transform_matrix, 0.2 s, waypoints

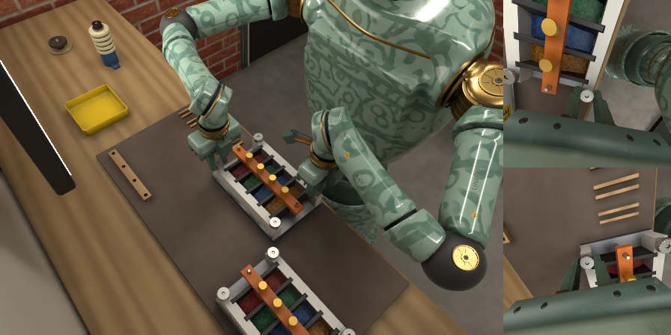R 466 -113 885, 1 0 -100, -100 2 -1, 24. L 338 94 886, 0 0 -100, -100 -3 0, 23. Base. Camera 737 325 1597, -37 -43 -82, -76 65 1
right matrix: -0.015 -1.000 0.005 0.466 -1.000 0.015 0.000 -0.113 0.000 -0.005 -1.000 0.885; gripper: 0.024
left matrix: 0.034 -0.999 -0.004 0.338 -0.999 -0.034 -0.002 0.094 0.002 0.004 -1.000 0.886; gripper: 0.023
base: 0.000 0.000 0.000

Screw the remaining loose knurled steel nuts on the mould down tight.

right matrix: -0.354 -0.935 -0.005 0.465 -0.935 0.354 0.000 -0.114 0.002 0.004 -1.000 0.885; gripper: 0.013
left matrix: -0.302 -0.953 -0.005 0.338 -0.953 0.302 0.000 0.094 0.002 0.004 -1.000 0.885; gripper: 0.013
